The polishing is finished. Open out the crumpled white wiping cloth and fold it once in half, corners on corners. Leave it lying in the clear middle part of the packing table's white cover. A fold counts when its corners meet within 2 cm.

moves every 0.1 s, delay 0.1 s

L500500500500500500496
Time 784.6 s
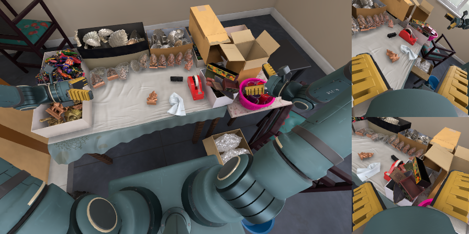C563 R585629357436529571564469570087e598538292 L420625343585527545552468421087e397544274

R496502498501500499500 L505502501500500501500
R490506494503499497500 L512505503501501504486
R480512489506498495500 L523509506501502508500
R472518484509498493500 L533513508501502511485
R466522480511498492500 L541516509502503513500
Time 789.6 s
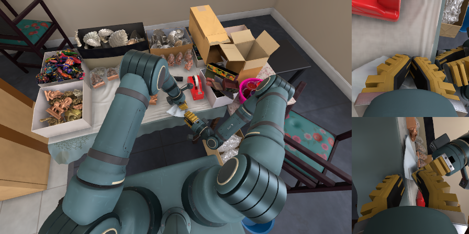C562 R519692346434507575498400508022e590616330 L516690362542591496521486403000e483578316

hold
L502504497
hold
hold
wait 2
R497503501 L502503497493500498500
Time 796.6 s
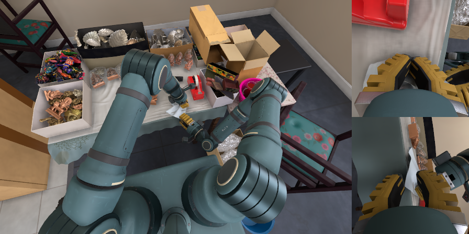C563 R513693343433506574498400507023e587620330 L517690366540591508521499402000e484577315

L504503495
L506503492
L507503491
L507503491
hold
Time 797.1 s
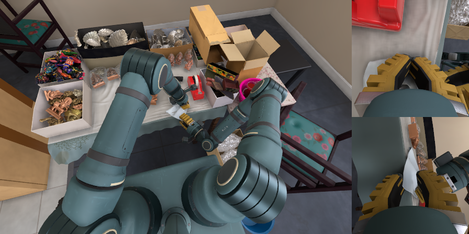C563 R513693343433506574498400507023e587620330 L518690364539592509521500402000e485575315

hold
hold
hold
R499500500500506500500 L503503496
R498500500500512499500 L503503495
R497500500500516499500 L504503495
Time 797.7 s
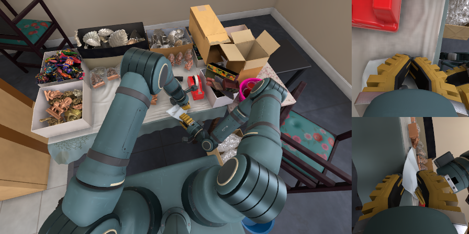C563 R513693343435506576498400506023e587621330 L519690363539592509521500402000e485575315

R497499501500516499500 L503503495
R498500500500515499500 L503503495
R498500500500514499500 L503503495
R499500500500509499500
R499500500
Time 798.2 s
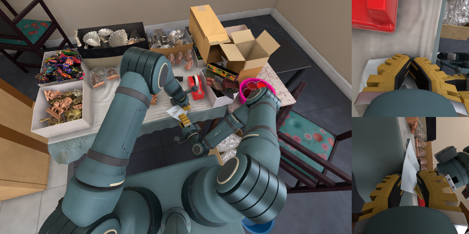C563 R512693343456507589498400507023e586631327 L520690362539592509521500402000e485575315

L502503497
hold
R500500500500500500477
L502502497
L501500497500500499500
L497492497501499496500
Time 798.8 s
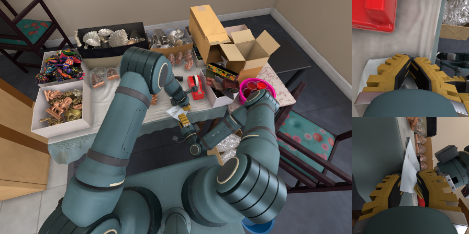C563 R511693343461507592498400507021e586632327 L520690362539592508521500402000e485574314

L491483499502498493500
R499500500 L486474501502498491500
L484471500502498489500
R500501500 L483468500503497488500
R500499500 L481468500503497488500
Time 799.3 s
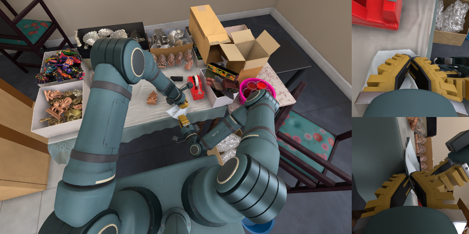C563 R511693343461507592498400507000e586632327 L515681361550586512523501403000e468567316

R500491498498496500500 L481469500503497489500
R501481497496491501500 L480472498502497489500
R502472496494488501500 L476475496502498489500
R502469496493488500500e514450506 L471478495503498489500
R501470497492487501500 L464481493504497488500e443499484
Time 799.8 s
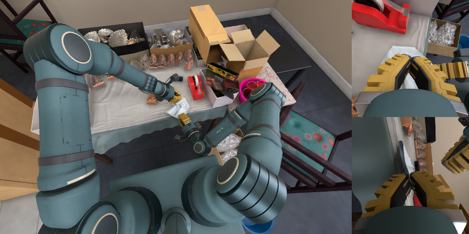C563 R512686342452512587498401512000e589622329 L504665360565574520529500404000e441561313

R500471498491486502500 L457483490505495488500e439503479
R500470498490485502500 L451486488506495488500e441504475
R500468498490485502500 L451488487505496488500e449504474
R500466499490484503500 L452489487505497488500e457502473
R499465500489484503500 L450489486505496489500
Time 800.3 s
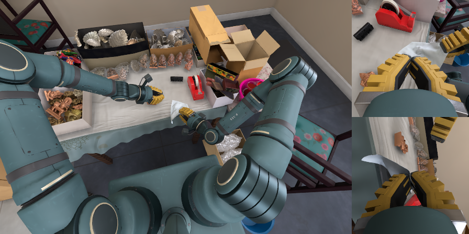C563 R512670341432523570496404527000e593593329 L483657355577557531536502407000e412562302

R496467501489484503500 L450489486505496489500
R493467502489484503500 L450489487505496489500
R490470504488485501500 L451490488504497489500
R487471507487486500500 L450489487504496489500
R483472509487487499500 L450488487505496489500
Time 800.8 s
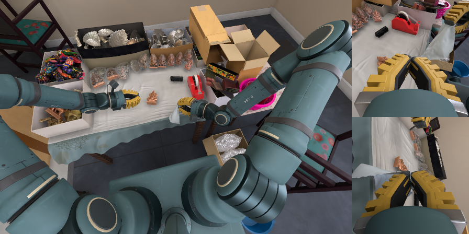C563 R509653341415531542490411544000e592564321 L456651349583538540543502410000e395562288

R479473510486487498500 L451489487505496489500
R477474511486487498500 L455490488506496488500
R476475513486487498500 L460491489506495486511
R475475513486487498500 L470494492507492487500
R476477513486488497500 L482497496508489489524
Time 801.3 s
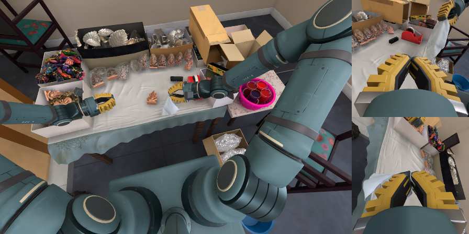C563 R500640346409539515476423559000e582548317 L434645343585518549549501413000e384565275

R476478514486492494500 L495500499509486490500
R476480514487496491500 L504502501509485490528
R476481514488500488500 L510503502509485491500
R477483514489503486500 L513504503509485491511
R477484515490505484500 L515505503509485491500
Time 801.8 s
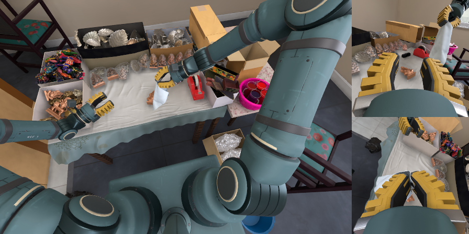C563 R486627354415551491458444572000e565539317 L429645342572491569570502428038e376576269

R477485515490505484500 L514505503508486491500
R477486515490505484500 L509503502505491494500
R478487515490505484500 L504501501
R480489514492505484500
R482491512495505484500
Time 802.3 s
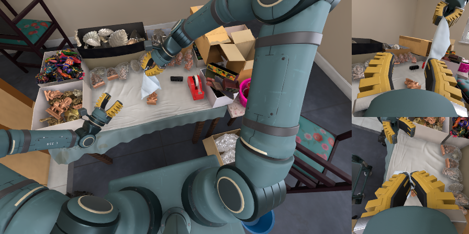C563 R474620362431571486452470583000e546533315 L435646343556476579582500443050e373590269

R486493510501505484500
R488493509507505484500
R489494508510505485500
R489495507511505485500
R490497507511505485500
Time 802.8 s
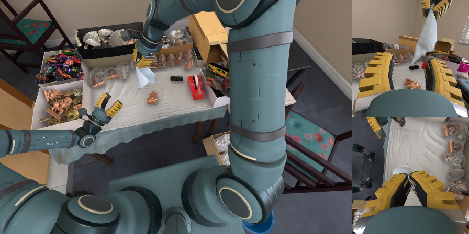C563 R467616368453588494453481586000e530530310 L435646343556476579582500442050e373590269

R491497507511504484500
R492497507511504484500
R492497507511504485500
R491497507511505485500
R492497506511505485500
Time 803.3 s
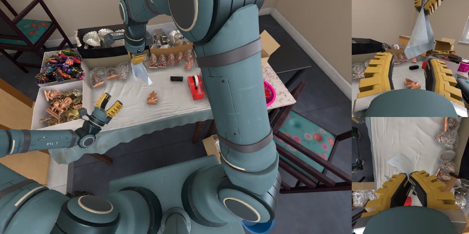C563 R462614371479597515454477586000e513528301 L435646343556476579582500442050e373590269

R491497506511504484500
R492497506511504485500
R495498504507503490500
hold
hold
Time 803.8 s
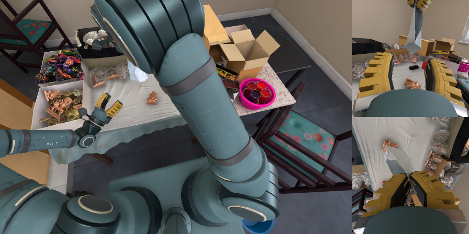C563 R459612374504595532454473585000e496532292 L435646343556476579582500442050e373590269

hold
hold
hold
hold
hold
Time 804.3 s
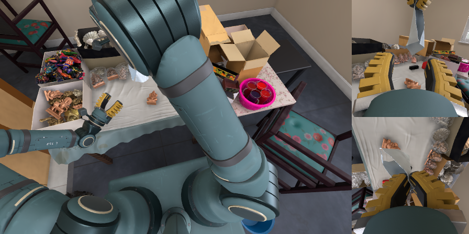C563 R459612374505595532454473585000e496533292 L435646343556476579582500442050e373590269

hold
hold
hold
hold
hold
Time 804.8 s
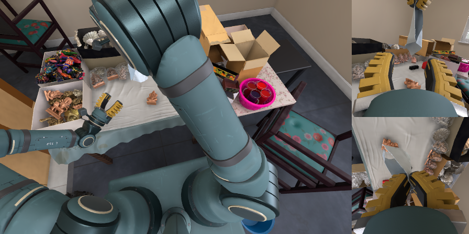C563 R459612374505595532454473585000e496532292 L435646343556476579582500442050e373590269

hold
hold
hold
hold
hold
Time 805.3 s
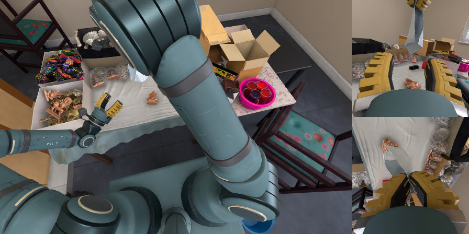C563 R459612374505595532454473585000e496532292 L435646343556476579582500442050e373590269

hold
hold
hold
hold
hold
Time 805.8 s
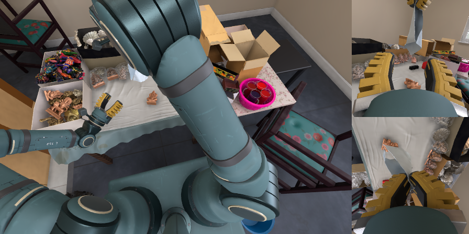C563 R459612374505595532454473585000e496532292 L435646343556476579582500442050e373590269

hold
hold
hold
hold
hold
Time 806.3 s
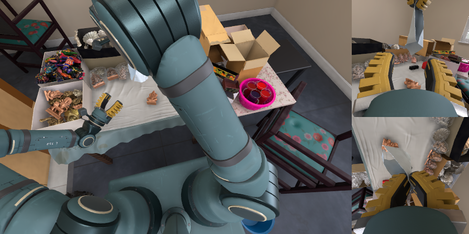C563 R459612374505595532454473585000e496532292 L435646343556476579582500442050e373590269

hold
hold
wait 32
R500500500495502501500 L503500504502500499496
R500500500490504502500 L506499509503500498500
R500501501487505502500 L508499512504500497500
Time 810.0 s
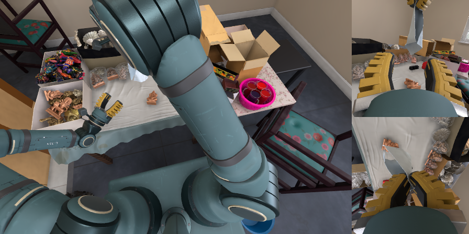C563 R458612374505595530455475586000e496533293 L435646343556475579582500442050e373590269

R500501500487505502500 L508499511504501497500
R500500499487505502500 L508500510504501497492
R500500499487504503500 L508499510504500497489
R500501501487505503500 L508499511504500497500
R500500501487505502500 L508500511504501497496
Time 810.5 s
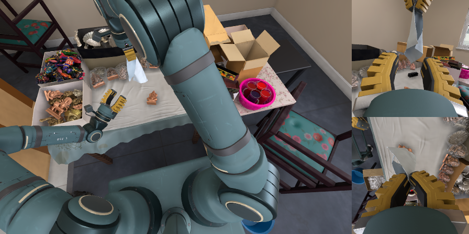C563 R458612374502600507463494593000e499537302 L439646349555466576581500442038e375597274

R500500500487505502500 L508500511504501497500
R500500499488504502500 L507500510503500498500
R500500500492503501500 L505499506502500499500
hold
R500500499 L500500500
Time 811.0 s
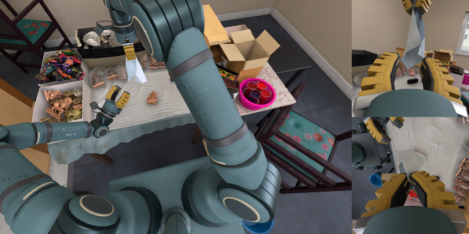C563 R458612374498599487471512595000e500543309 L443646354554460574581500441036e377602278

hold
hold
hold
hold
hold
